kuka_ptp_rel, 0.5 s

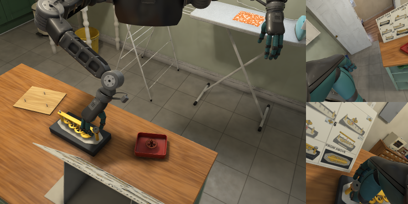R joints 94 27 -118 89 -121 81 -58, 602 -181 102, 0 0 -100, 64 -77 0, 31, tips 15 24 124, 24 69 126, 6 69 125, -10 41 66. L joints 56 121 -44 127 103 -56 16, 381 467 378, 0 0 -100, -100 0 0, 96, tips 15 12 123, 21 -106 124, 4 -106 125, -13 -107 122. Torso joints 494. Base. Camera 1291 45 906, -73 0 -68, -3 100 3

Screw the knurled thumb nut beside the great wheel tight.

R: PTP_REL {A1 5.77, A2 13.37, A3 -7.75, A4 7.30, A5 -3.78, A6 -40.82, A7 -50.24}
R: GRIP(24.3)
R: SET_thumb({thumb_x -0.1, thumb_y 4.2, thumb_z 0.0})
R: SET_index({index_x 0.1, index_y -5.6, index_z 0.1})
R: SET_middle({middle_x 0.1, middle_y -5.0, middle_z -0.1})
L: PTP_REL {A1 0.02, A2 -0.01, A3 0.12, A4 -0.08, A5 0.09, A6 -0.13, A7 -0.06}
